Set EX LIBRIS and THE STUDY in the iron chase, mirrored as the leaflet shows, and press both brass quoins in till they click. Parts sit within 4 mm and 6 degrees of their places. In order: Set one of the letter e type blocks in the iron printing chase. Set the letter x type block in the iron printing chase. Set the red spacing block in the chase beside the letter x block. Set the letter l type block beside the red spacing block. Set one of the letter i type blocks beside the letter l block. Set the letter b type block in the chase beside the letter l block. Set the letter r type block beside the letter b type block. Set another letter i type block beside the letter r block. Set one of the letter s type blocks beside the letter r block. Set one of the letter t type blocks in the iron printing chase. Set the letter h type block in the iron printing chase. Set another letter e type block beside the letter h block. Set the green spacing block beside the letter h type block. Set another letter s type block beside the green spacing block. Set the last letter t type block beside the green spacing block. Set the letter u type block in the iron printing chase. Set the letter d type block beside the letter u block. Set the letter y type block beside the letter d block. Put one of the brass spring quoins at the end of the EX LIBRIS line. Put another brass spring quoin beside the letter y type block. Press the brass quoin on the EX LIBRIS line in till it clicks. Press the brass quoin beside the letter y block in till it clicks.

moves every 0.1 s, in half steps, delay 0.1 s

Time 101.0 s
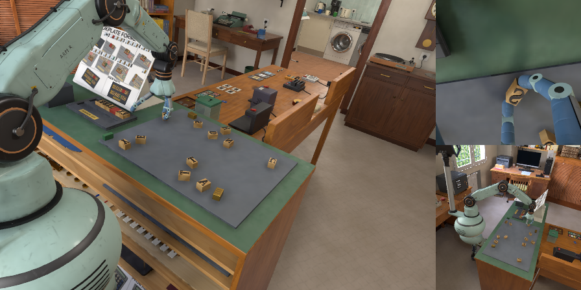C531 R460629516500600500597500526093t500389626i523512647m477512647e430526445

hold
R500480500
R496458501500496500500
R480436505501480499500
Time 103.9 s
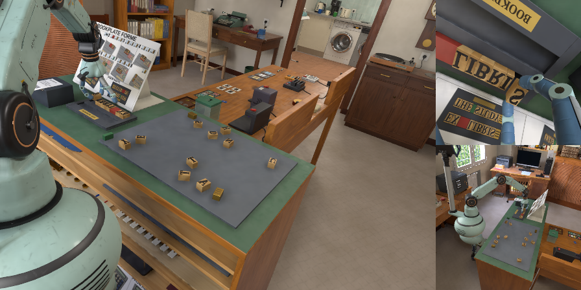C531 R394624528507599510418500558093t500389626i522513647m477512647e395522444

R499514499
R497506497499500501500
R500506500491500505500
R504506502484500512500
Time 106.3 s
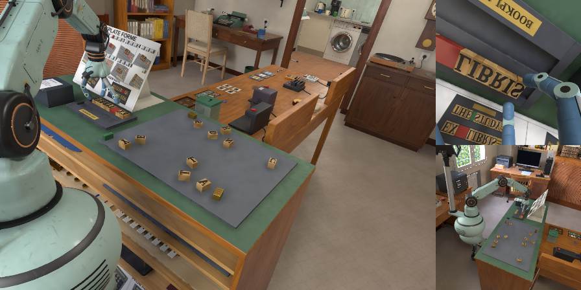C531 R395624527500600500418500557100t500389626i527516646m473516647e398527447

R565464429500512500500
R577484415499516499500
R582494411497520500500
R585498409497522500500
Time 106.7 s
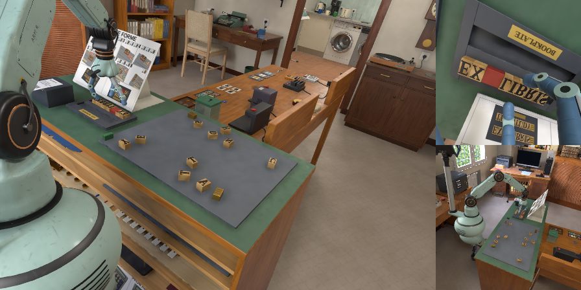C531 R410616511500600501425499566100t500389626i527516646m473516647e403511437

R583500407499524499500
R582500408499524499500
R585500409497526500500
R583500410497528500500
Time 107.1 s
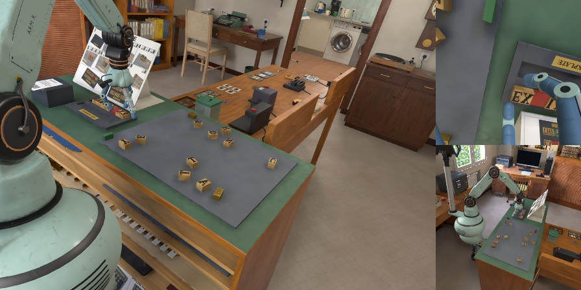C531 R429616490499600501438499579100t500389626i527516646m473516647e410500426

R583500410499528499500
R583500410499528499500
R582500408499528499500
R583500410499528499500
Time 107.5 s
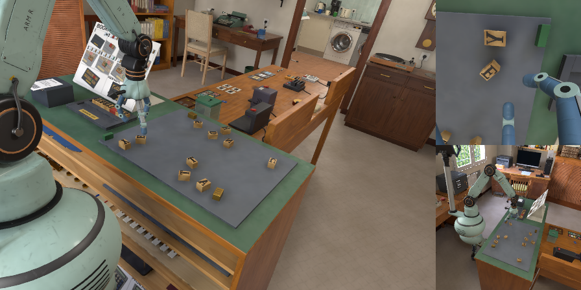C531 R447616470499600501457499590100t500389626i527516646m473516647e417494417

R585500409497528500500
R583500410497526500500
R583500413499524499500
R585500409499524499500
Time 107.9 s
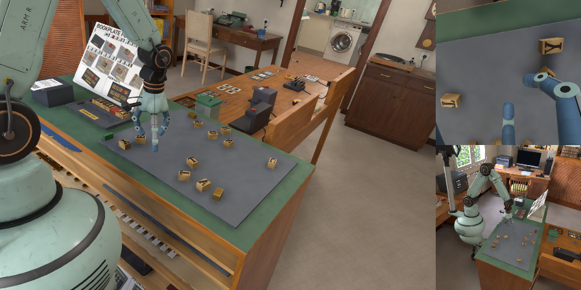C531 R463616453499600501474499596100t500389626i527516646m473516647e424490409

R585500409497522497500
R584502411497520497500
R580506415497516500500
R572512422497512500500
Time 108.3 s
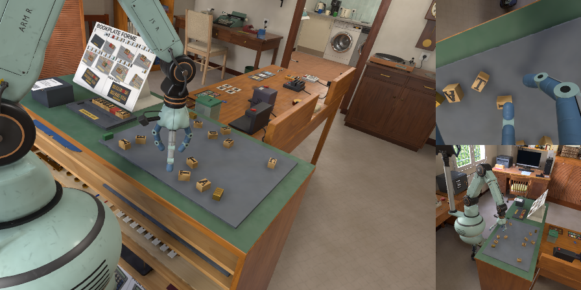C531 R484617430499600501492499600100t500389626i527516646m473516647e433489401

R550520448499508499500
R527524473
R510516491
hold
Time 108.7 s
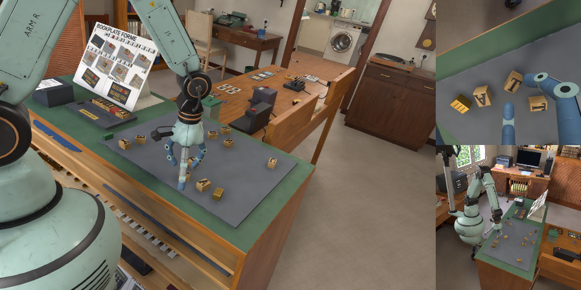C531 R493621420499600501497499600100t500389626i527516646m473516647e442491398

hold
hold
R503520500
R506538500
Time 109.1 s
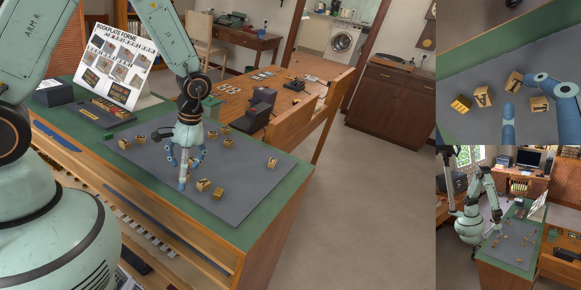C531 R493621420500600500497500600100t500389626i527516646m473516647e443491398

R504538499
R501528499
R500516500
hold
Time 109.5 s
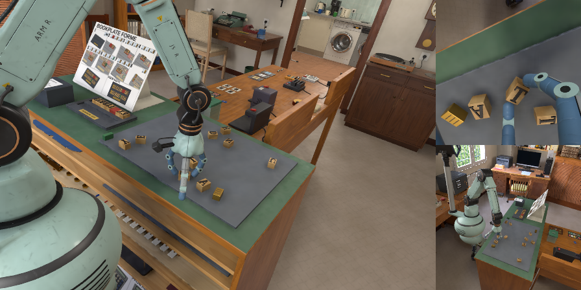C531 R494629420500600500497500600100t500389626i527516646m473516647e448494401

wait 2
Ri497498501m503498501
hold
Ri496498500m504498500
Ri496498499m504497499
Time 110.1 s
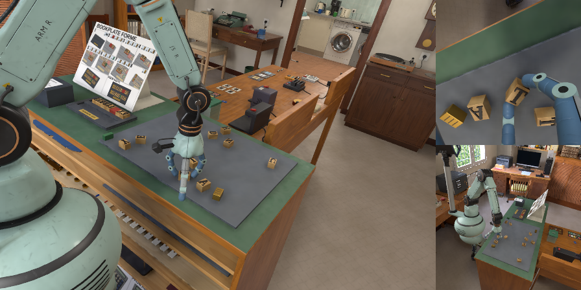C531 R494629420500600500497500600099t500389626i526515647m474515647e448495402

hold
Ri495498499m505497499
Ri495498499m506498499
Ri494499499m507499499
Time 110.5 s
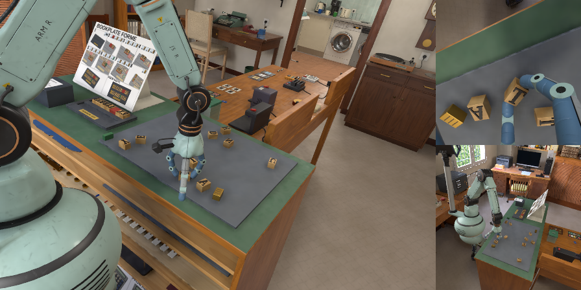C531 R494629420500600500497500600094t500389626i524513647m476512647e448495402

Ri493499499m508500498
Ri492499498m508501498
Ri492500498m508501498
hold
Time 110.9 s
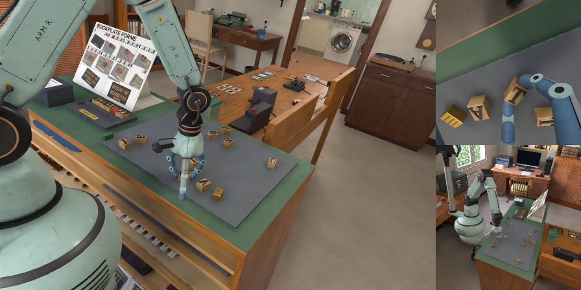C531 R494629420500600500497500600093t500389626i523512648m478513647e448495402

R500496500
R500482500
R496464504
R477450523500510500500
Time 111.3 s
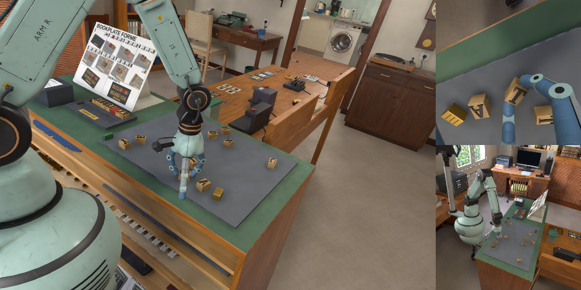C531 R494627420500600500497500600093t500389626i523513648m478513647e447494401

R455446543501526499500
R431462564501542499500
R418482579503558500500
R414496584506568500500
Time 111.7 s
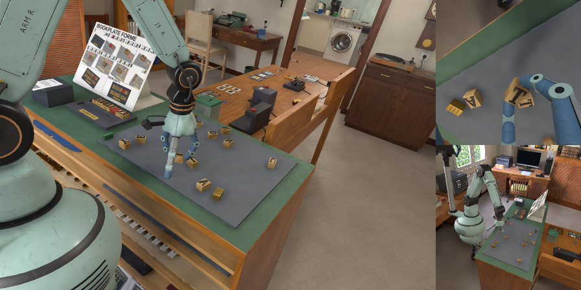C531 R487618427501600501510499599093t500389626i523513648m478513647e435489400

R416500583506572500500
R418500579507574502500
R421500576508576500500
R424502573508576503500
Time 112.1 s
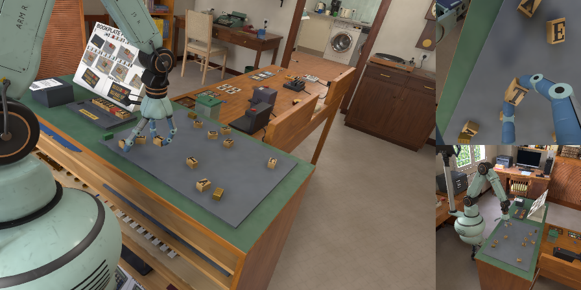C531 R466616447503600503564496577093t500389626i523513648m478513647e424488405

R425502572508576503500
R425500572508576503500
R425500572510576505500
R422500578510576505500
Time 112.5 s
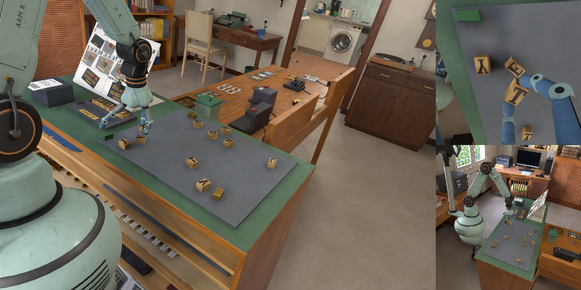C531 R451616461505600505593494535093t500389626i523513648m478513647e416489410

R417502582510576505500
R413502583510572505500
R412502584510566505500
R416508580510554505500
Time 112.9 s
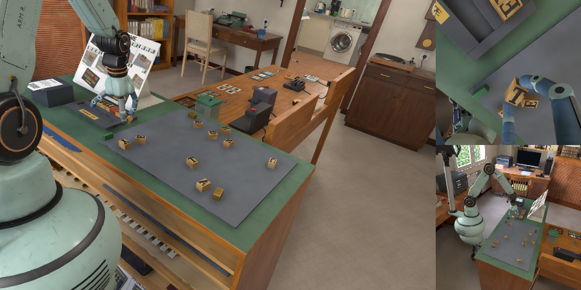C531 R433616478507599508597495478093t500389626i523513648m478513647e408493416

R426514571507542505500
R452522548505524503500
R477526523504508502500
R493518507501502501500
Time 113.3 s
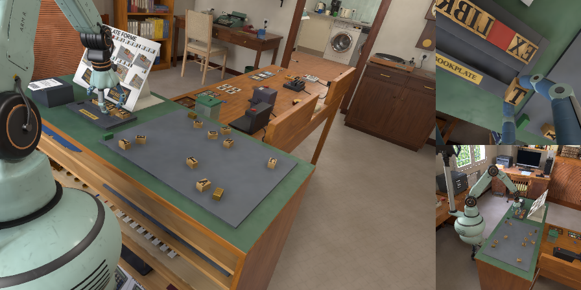C531 R416619495508599511582500443093t500389626i523513648m478513647e402499424

hold
hold
hold
R503512503
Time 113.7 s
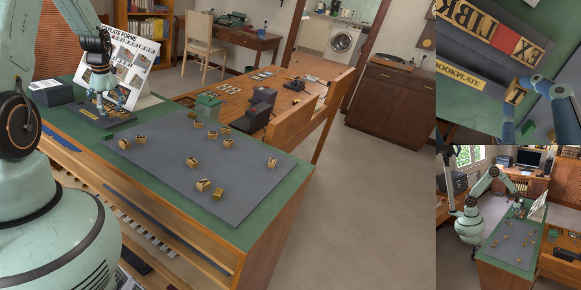C531 R415621496507599511581500442093t500389626i523513648m478513647e402500426

R504522504501500501500
R502524506
R500522500
R497514497
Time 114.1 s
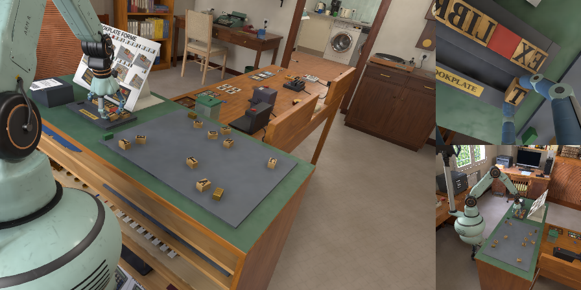C531 R415626497507599512581501442093t500389626i523513648m478513647e402502428

R497506497499500501500
R503504500491500505500
R505506503485500510500
R505506503485500510500
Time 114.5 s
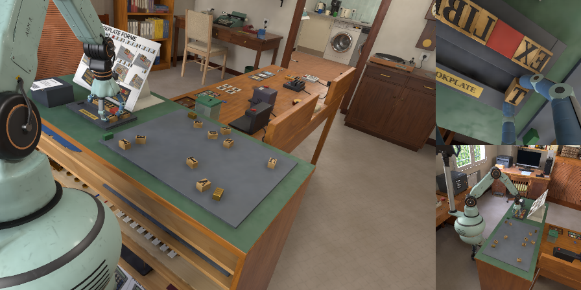C531 R415627496504600507581501442094t500389626i523513648m478513647e403504430

R505504503491500505500
hold
R500500500499500501500
hold
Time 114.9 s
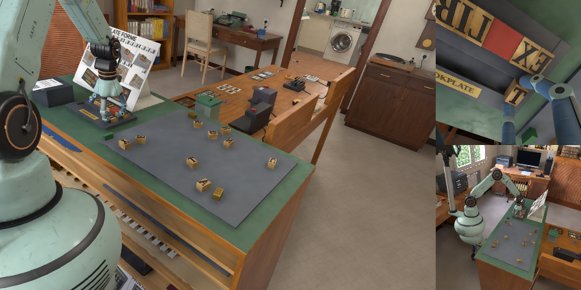C531 R416628497500600502581501442094t500389626i523513648m477514648e405506433

hold
Ri504502500m496502500
hold
hold
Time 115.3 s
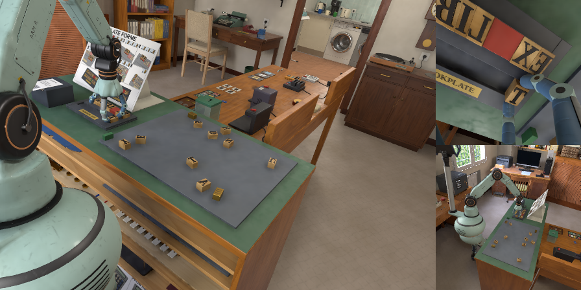C531 R416628497500600501581501442096t500389626i525514648m476514648e405507433

Ri502501500m497502500
Ri502501500m499501500
hold
Ri503502500m501499500
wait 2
Ri502501500
R501494501i502500501
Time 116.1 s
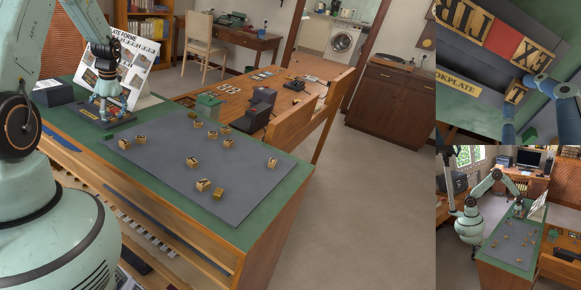C531 R416628496500600501581501442100t500389626i527516647m474515648e405507433

R503478500i501499501
R511460501500502500500i500499501
R541450504500504500500i499499500m499500500
R575452506501506499500i499500499m499500499
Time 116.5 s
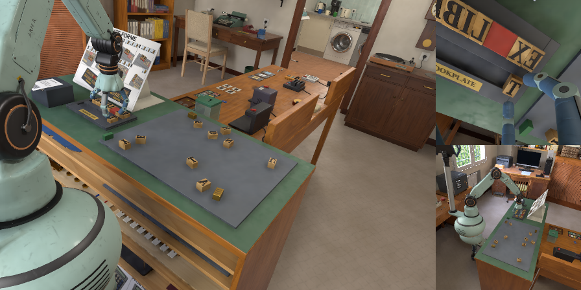C531 R418622497500600502581501441100t500389626i528516648m474515647e406504431

R604472509500508497500m499501499
R620490511500512497500
R624498513500514497500
R624500510502514496500
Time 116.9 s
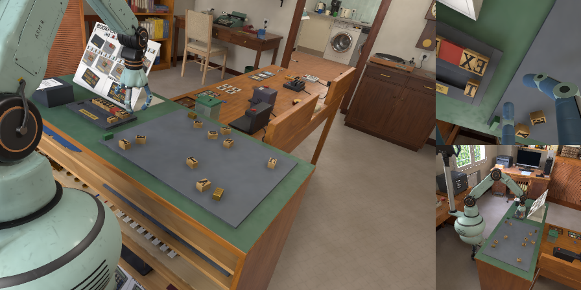C531 R441616499501600502576500435100t500389626i527516647m473516647e415504430

R624500510503516495500
R625500511503518495500
R625502511502518496500
R625502511503518497500
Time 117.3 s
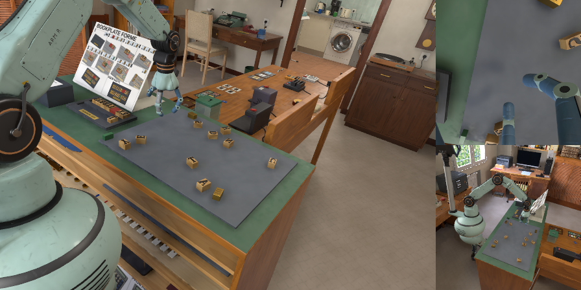C531 R469616501504600503567500426100t500389626i527516647m473516647e429510433

R625500511504516496500
R624500510503516495500
R623502511503514495500
R623504511504514496500
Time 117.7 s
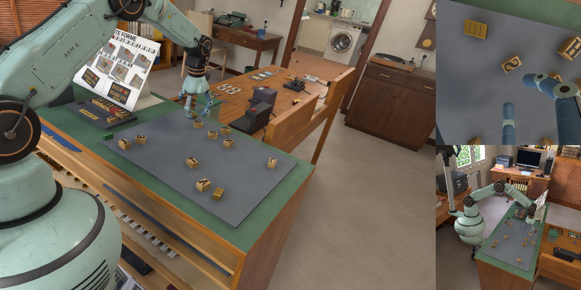C531 R497616504507600504557500418100t500389626i527516647m473516647e444520435

R620508511503512497500
R603514510503508497500
R565522507
R530524503
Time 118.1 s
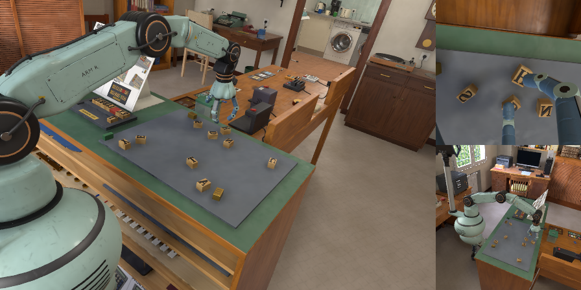C531 R521619505508600505551501414100t500389626i527516647m473516647e460538437

R510516502
hold
hold
hold
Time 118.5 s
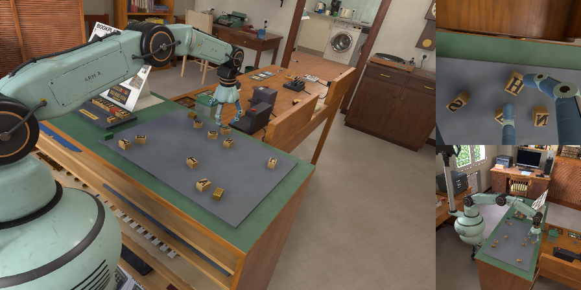C531 R523621506509599506551501414100t500389626i527516647m473516647e463544437

R500516503499502499500
R501532504499504499500
R503536503
R501526501
